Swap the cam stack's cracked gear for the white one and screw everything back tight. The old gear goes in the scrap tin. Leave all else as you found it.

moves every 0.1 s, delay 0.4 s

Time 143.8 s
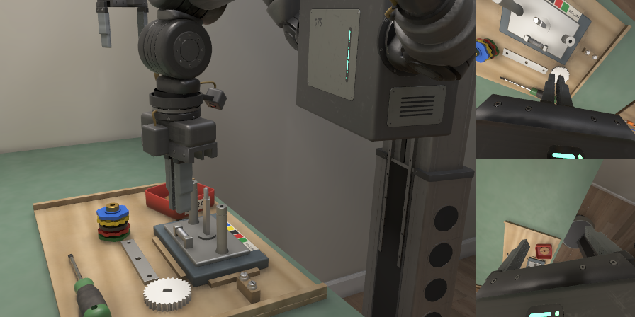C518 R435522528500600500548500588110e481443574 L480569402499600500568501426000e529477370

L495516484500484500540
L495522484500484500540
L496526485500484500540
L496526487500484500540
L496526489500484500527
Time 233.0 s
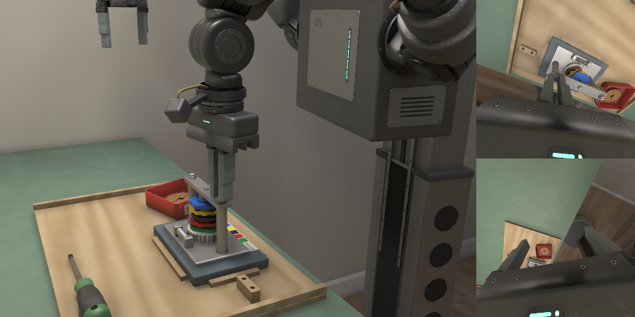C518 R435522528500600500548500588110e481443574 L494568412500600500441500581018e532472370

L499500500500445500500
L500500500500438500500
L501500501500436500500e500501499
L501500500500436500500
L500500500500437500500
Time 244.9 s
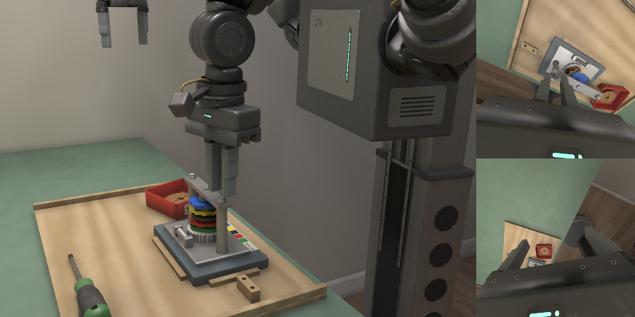C518 R435522528500600500548500588110e481443574 L495565412500600500423500563020e533471371

L500497500500486500500
L500499500
hold
L501500500500500500500
hold
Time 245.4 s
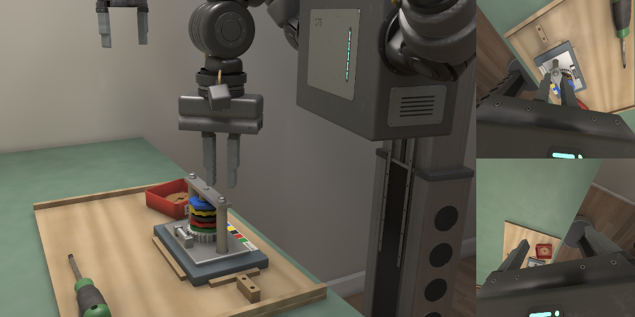C518 R435522528500600500548500588110e481443574 L494563412500600500402500517020e534469371

hold
hold
L494496496500483500500
L488492490500464500536
L483495485500452500500
L479502482500446500500e496506499
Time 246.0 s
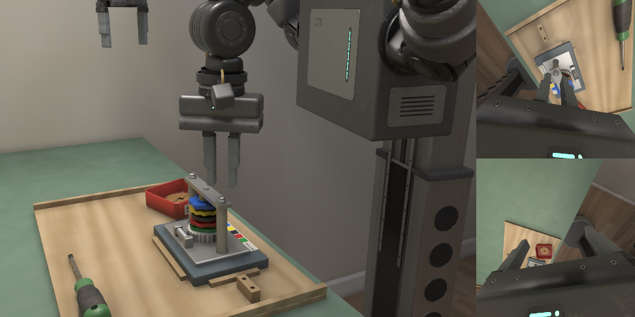C518 R435522528500600500548500588110e481443574 L495563412500600500401500517020e534469371

L477507481500443500500e493509499
L477510481500443500500e492511499
L478511481500443500500e491513499
L479512481500443500500e490514499
L479512481500443500500
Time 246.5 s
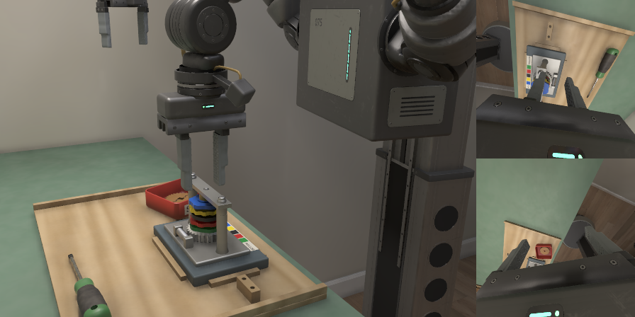C518 R435522528500600500548500588110e481443574 L486562404500600500421500439052e533471370

L479513482499442500500
L479514482499442500500
L479514483499443501500
L480515482500443501500e489517502
L480515482500443500500
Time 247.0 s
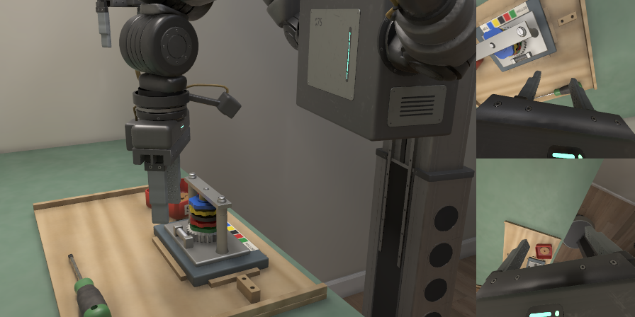C518 R435522528500600500548500588110e480443574 L475568394500600501511501401056e527479370

L480516482500442500500
L480517484500443500500
L482519484500443500500
L483519486499444500500e487514508
L488517489499451500500e490509507
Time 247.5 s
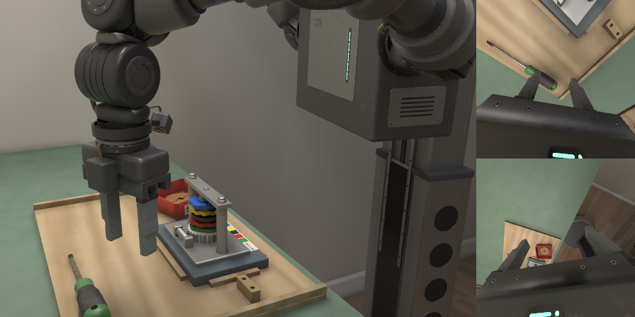C518 R435522528500600500548500588110e481443574 L464576385500600501591500458056e521489371

L492512494499463500500
L497508498500479500500
L499503500500492501500
hold
hold
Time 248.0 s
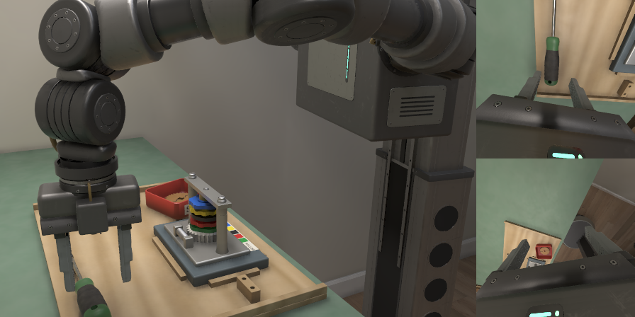C518 R435522528500600500548500588110e481443574 L457585379500600500590500544056e515497374

hold
hold
L499501499500501500500
L498502498500502500500
L498504497500503500500
L498505498
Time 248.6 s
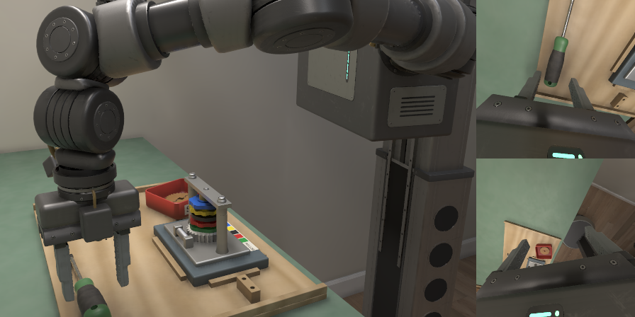C518 R435522528500600500548500588110e481443574 L456586379500600500586500551056e515498374

L499508499500502500500
L500512500
L500515500500500500500
L500515500
L500513500
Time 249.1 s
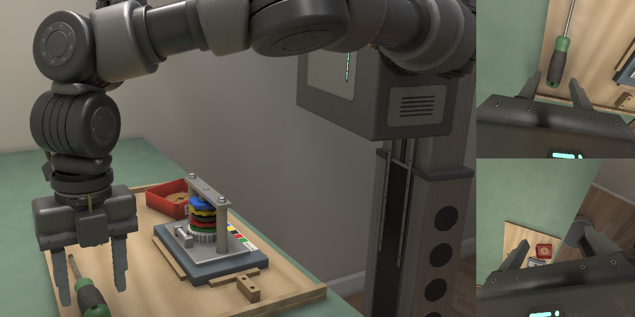C518 R435522528500600500548500588110e481443574 L456588378500600500588500548056e514500375

L500510500
hold
hold
hold
L500500500500500500460
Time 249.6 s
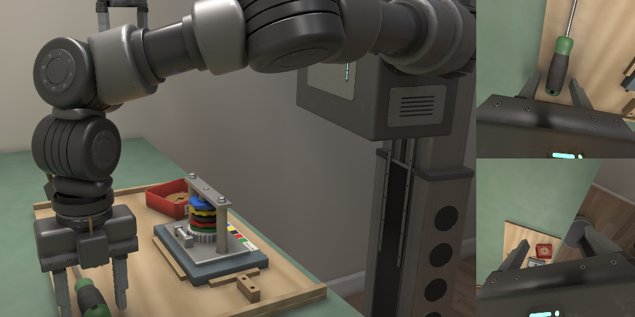C518 R435522528500600500548500588110e481443574 L456595378500600500588500547056e513504375

L500500500500500500460
L500500500500500500460
L500500500500500500460
L500500500500500500464
hold
hold
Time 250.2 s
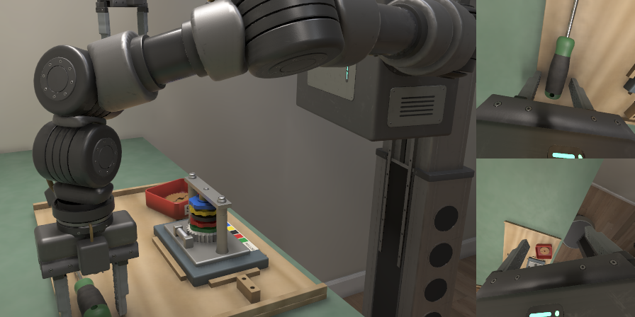C518 R435522528500600500548500588110e481443574 L456596378500600500588500547044e513504375

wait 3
L500494500500500500506
L500488501500501500500
L498481502497507499500
L497478504494515497500
L493472508490524497500
L491469510487531497500e487470524
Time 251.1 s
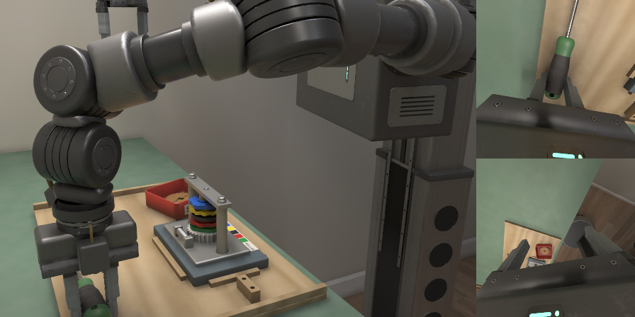C518 R435522528500600500548500588110e481443574 L455594377500600500588500547033e513503375

L490469511485535498500e490468523
L488470510484537500500e494469520
L485473509484538502500
L482477508484538504500
L480481507485537507500
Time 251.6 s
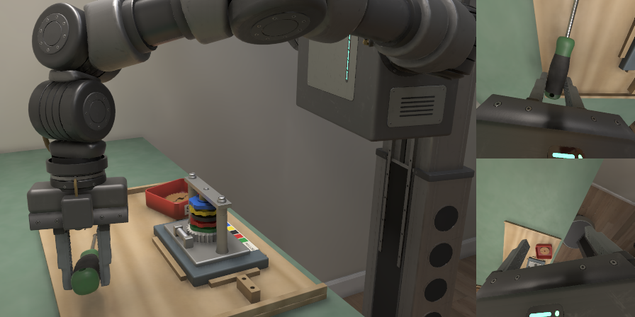C518 R435522528500600500548500588110e481443574 L452582381501599484599501511033e508490384

L480483508487537509500e513492488
L485486511488537510500e519502475
L492490513490534511500e522508470
L497495513493528510500
L501499512496521507500
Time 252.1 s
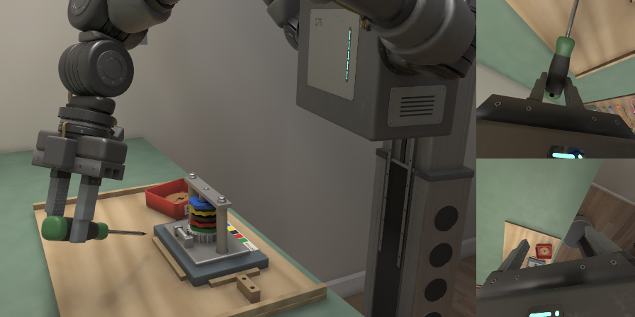C518 R435522528500600500548500588110e481443574 L444569385476590463584500446033e510480386

L504502509498511504500
L506505506
L505505504500501500500
L505502502500500499500
L507497503501500497500
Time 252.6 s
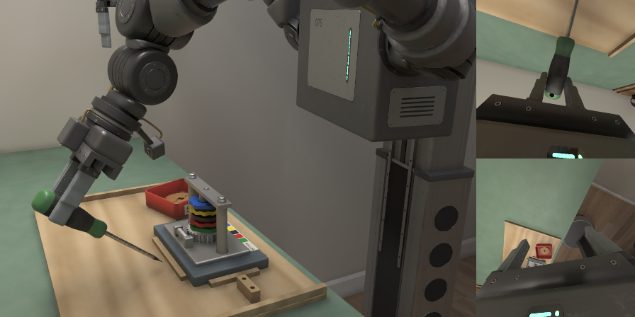C518 R435522528500600500548500588110e481443574 L441566391446579471548500412033e519483375

L510492505503500494500
L514488507505500491500
L517486509506500489500
L519485510506500488500
L521485511506499488500
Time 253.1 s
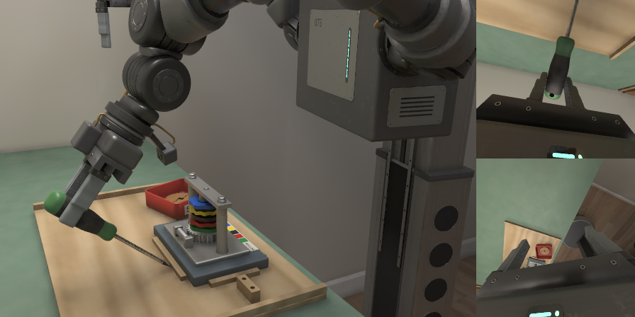C518 R435522528500600500548500588110e481443574 L444567393446579472546500411033e520482375

L524486512507499487500
L525487513507500486500e506485503
L526489514507500486500e505483506
L526491514507500486506e504485506
L527493514507500486500e504489504
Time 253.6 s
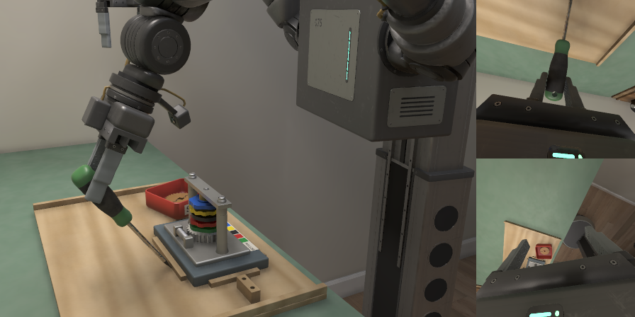C518 R435522528500600500548500588110e481443574 L453560398463591481547500412032e523475376

L526494514507500487500
L525496513506500488500
L522498511506500489500
L517499508505500491500
L511500506503500494500
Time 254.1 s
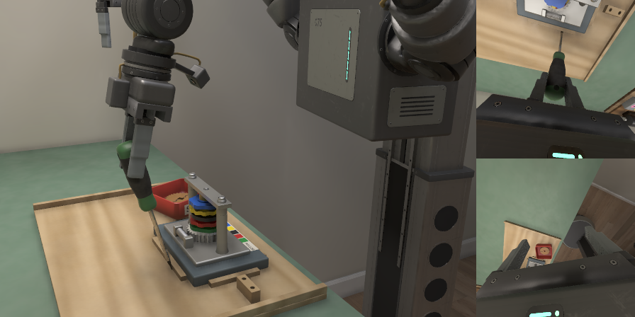C518 R435522528500600500548500588110e481443574 L466555405485599492547500412032e526469378

L506500503
L502500502501500498500
hold
hold
L501500500
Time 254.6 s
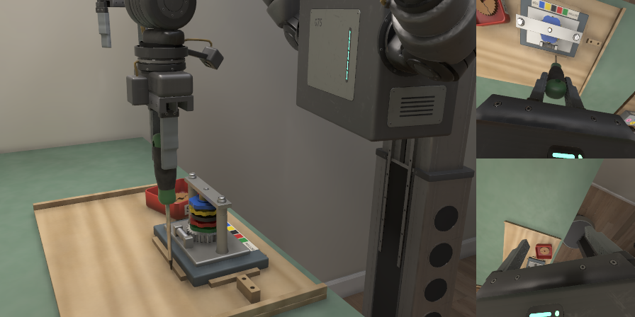C518 R435522528500600500548500588110e481443574 L475554409499600500547500412032e526469377

hold
hold
L500498500500500500490
L501495501500503500500
L502485501500514500500
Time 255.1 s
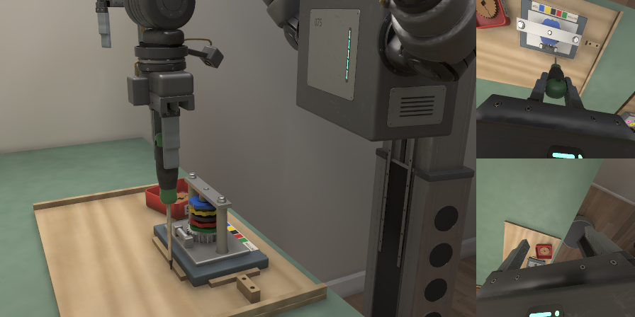C518 R435522528500600500548500588110e481443574 L475554409500600500547500412032e526469377

L504476501500526500500
L509467501500533500500
L513463501500535500500e521469508
L517462501500535500500e526465511
L519462501500534500500e527469510
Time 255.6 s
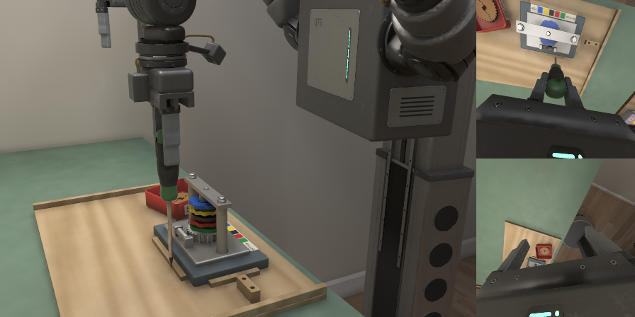C518 R435522528500600500548500588110e481443574 L476550410500600500535500406031e528465378

L521463502500534500500e528476506
L522466502500534500500e527479504
L526471502500535500500
L527478502500535500500
L520492502500535500500
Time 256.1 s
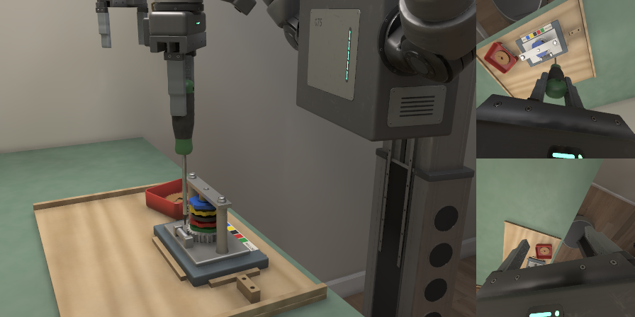C518 R435522528500600500548500588110e481443574 L483532410500600500474500403031e541451382

L510505501500532499500
L502510500500520499500
L499509500
L499505500500501500500
hold
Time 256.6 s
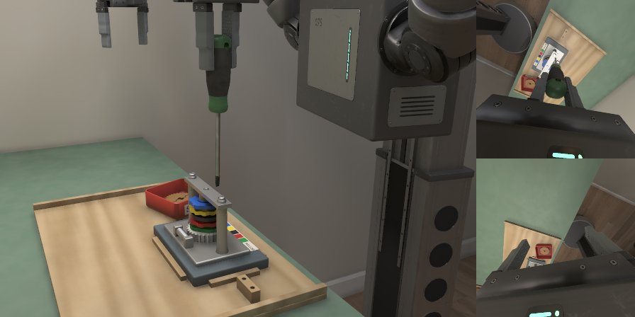C518 R435522528500600500548500588110e481443574 L495521411499600500423500436031e551446381

hold
hold
hold
L500501500
L500502500
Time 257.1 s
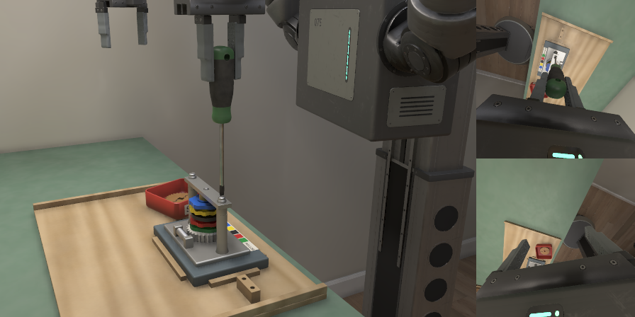C518 R435522528500600500548500588110e481443574 L495525411500600500416500446031e550447380

L500502501
L499500502
L498500503
L498500503
L498500503
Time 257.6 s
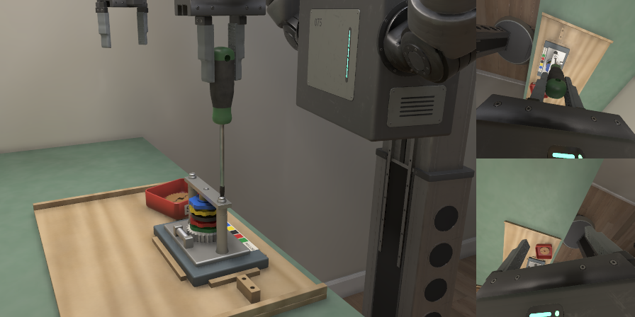C518 R435522528500600500548500588110e481443574 L495525411500600500416500446031e550447380

L498500503
L500501501501497501500
L502502498502496502500
L502502497502502501500e507502494
L501503497501508501500e504500498
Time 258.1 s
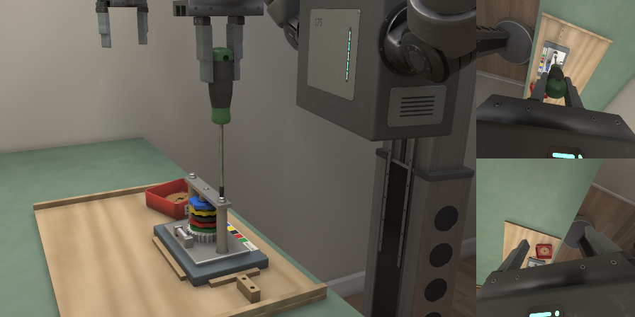C518 R435522528500600500548500588110e481443574 L494525412501600499416500446031e548446382

L500502499501508500500
hold
hold
hold
hold
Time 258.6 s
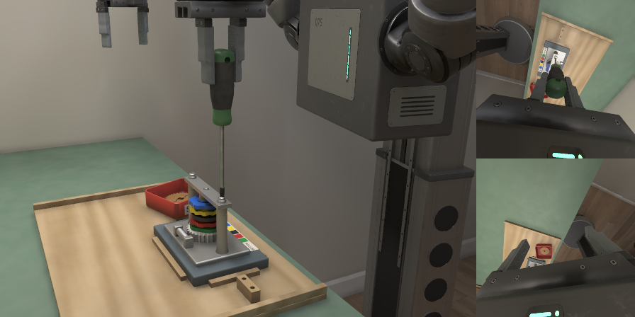C518 R435522528500600500548500588110e480443574 L495526411500600500414500449031e550447381

L500501500500506500500
L500502500500511500500
L500502500500514500500
L500502499500515500500
L499502499500517500500
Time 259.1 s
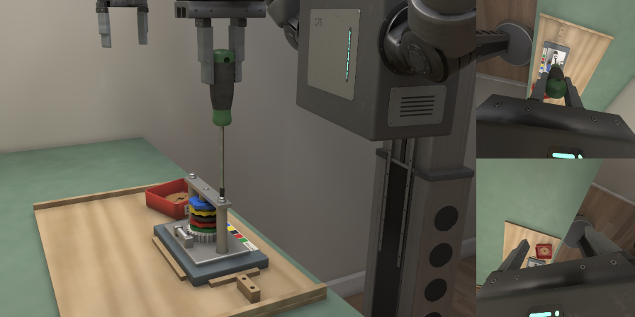C518 R435522528500600500548500588110e480443574 L495526411500600500413500451031e550447381

L499502499500518500500
L500502500500513500500
hold
hold
hold
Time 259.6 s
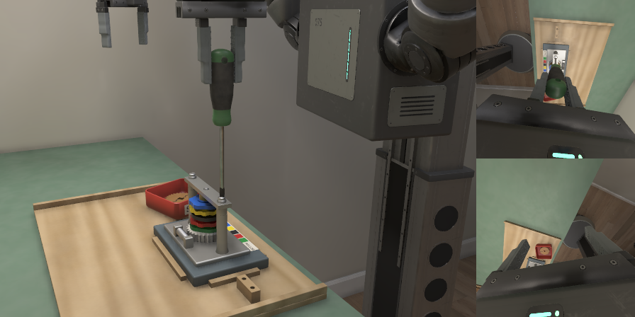C518 R435522528500600500548500588110e480443574 L495526411500600500403500475031e550446381

L500501499501498500500
L500499499501494500500
L500495500
L499490502500499500500
L495485510500507500500
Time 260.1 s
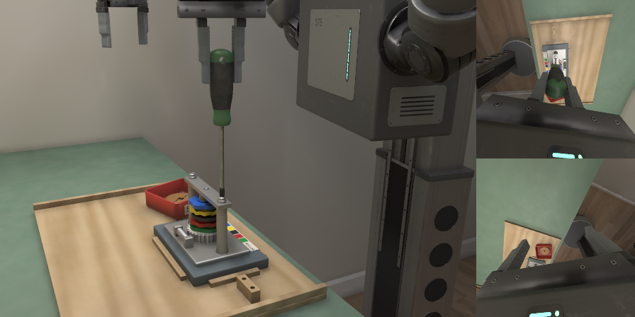C518 R435522528500600500548500588110e480443574 L495526411500600500402500481031e550446381

L491483519500514500500e494487520
L487488526500518500500e489487523
L484495529499518501500
L483500530500518501500
L484503530500519500500
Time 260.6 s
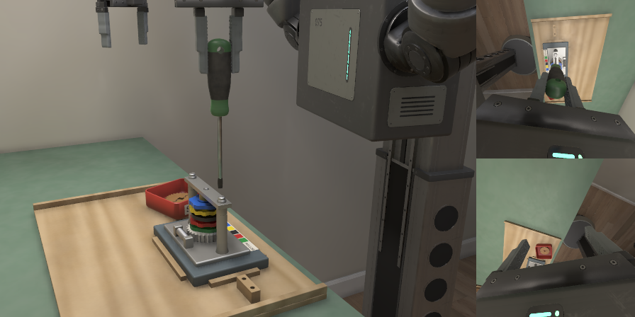C518 R435522528500600500548500588110e481443574 L493521415500600501401500486031e549444385

L484505530500519500500
L485506528500518500500
L488506522501518500500
L493507515501518500500
L497507507500511501500
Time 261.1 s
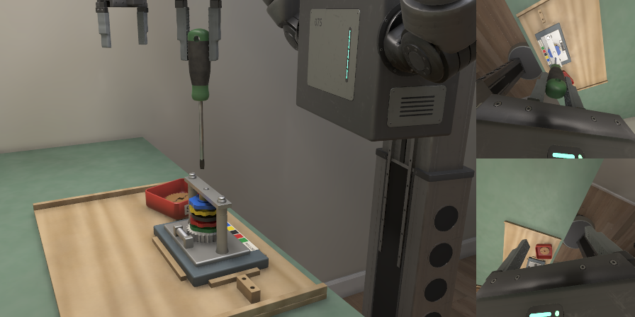C518 R435522528500600500548500588110e481443574 L484521430500600500402500520031e539441396

L500507501
hold
hold
hold
hold
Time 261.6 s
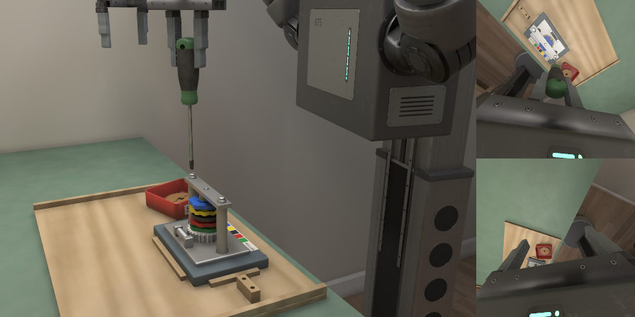C518 R435522528500600500548500588110e481443574 L481524437499600500409500541031e533442401

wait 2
L500501500
L501503500
L501503501
L501501503
L501500504
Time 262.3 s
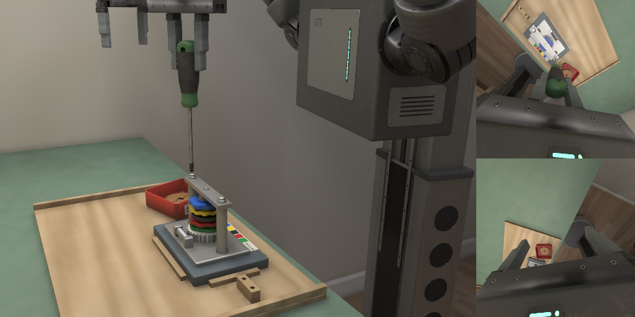C518 R435522528500600500548500588110e481443574 L481524437499600500409500541031e533442400

L502500504501501499500
L502500503
L502500503
L501501500502497499500
L499502497502496499500
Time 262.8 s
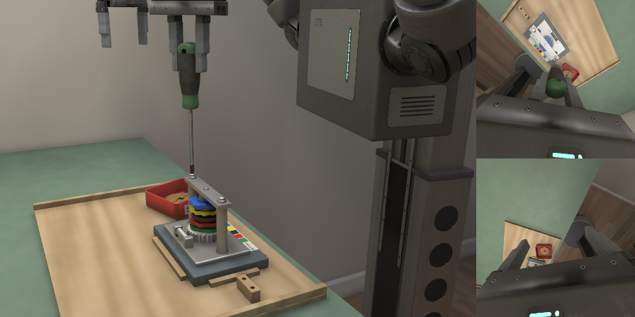C518 R435522528500600500548500588110e481443574 L481525438499600499409500541031e533442401

L499502497502501499500
L499502499501508499500
L500501500500508500500
hold
hold
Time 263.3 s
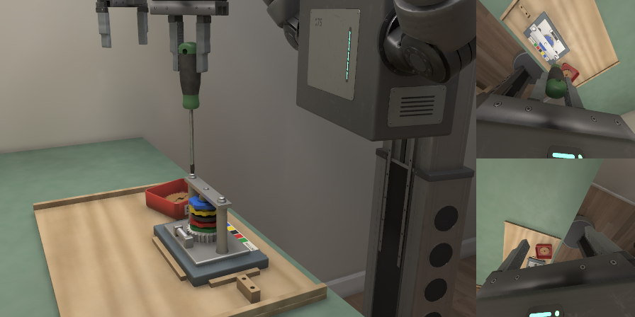C518 R435522528500600500548500588110e481443574 L481525437500600500408500539031e533442400

hold
hold
L499501500500506500500
L500502500500511500500e501498502
L500502500500514500500
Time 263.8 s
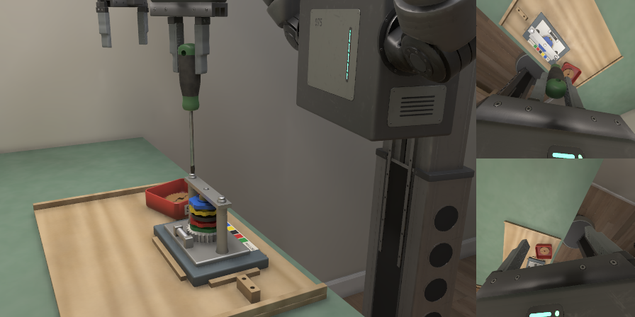C518 R435522528500600500548500588110e481443574 L481526437500600500411500546031e533442400

L500502500500516500500
L499502500500518500500
L499502499501518500500
L500502499501512500500
L500502500
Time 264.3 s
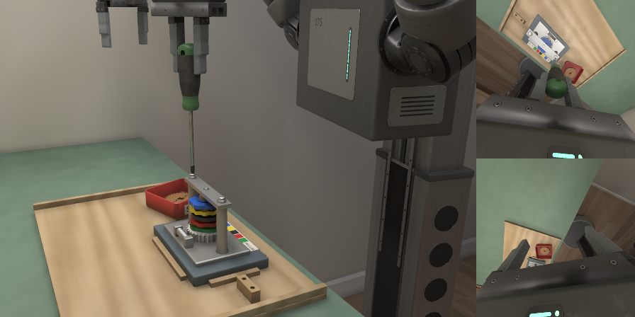C518 R435522528500600500548500588110e480443574 L481526437499600500419500559031e533441401

L500502500500502500500
hold
hold
L500501500500498500500
L500499500500494500500
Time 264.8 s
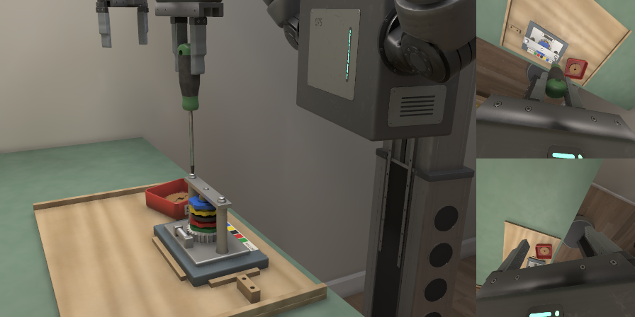C518 R435522528500600500548500588110e480443574 L481526437499600500431500573031e534441401

L500495500
L498492499501495500500
L490494496500482500500
L481499492500465500500
L476505490500451500500e483510504
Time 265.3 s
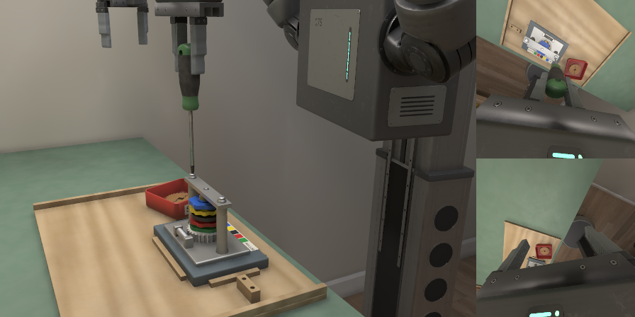C518 R435522528500600500548500588110e481443574 L481525437500600500428500570031e534441401

L474508490500444500500
L475508491500441500500
L476508491500440500500
L477509491500440500500
L476510491500440500500e482515504
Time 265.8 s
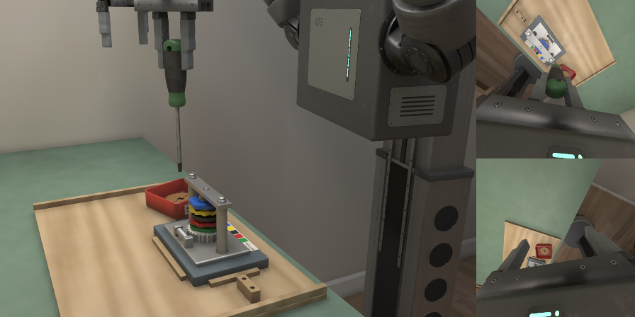C518 R435522528500600500548500588110e481443574 L473525434500600500403500523031e528444403

L476510491499439500500e484511508
L476510491499440500500e484512508
L477511491499440500500e484513508
L477512491500440501500e484515507
L477512491500440501500e484514509
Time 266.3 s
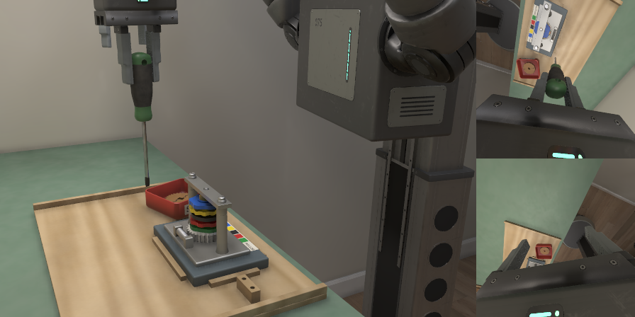C518 R435522528500600500548500588110e481443574 L461530429500600501433501426031e518452404

L478513491500440500500e483516509
L478513491500440500500e483516510
L479515491499440500500e483518511
L479516492499440500500e483518513
L480517493500440500500e483521512
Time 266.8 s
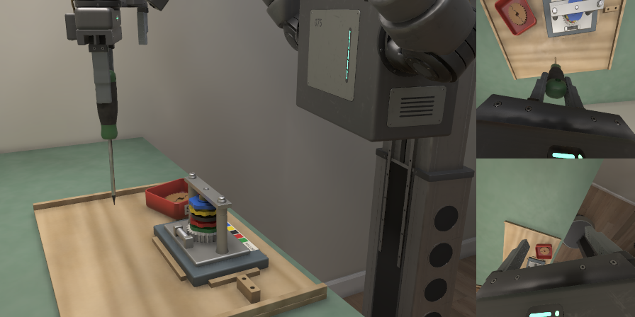C518 R435522528500600500548500588110e481443574 L448536424500600501534501406031e509460409

L482518493500440500500e484522510
L484520493500442500500e486521509
L489520495500450500500e489519505
L494519498500461500500e493516500
L497515499500478500500e497509497
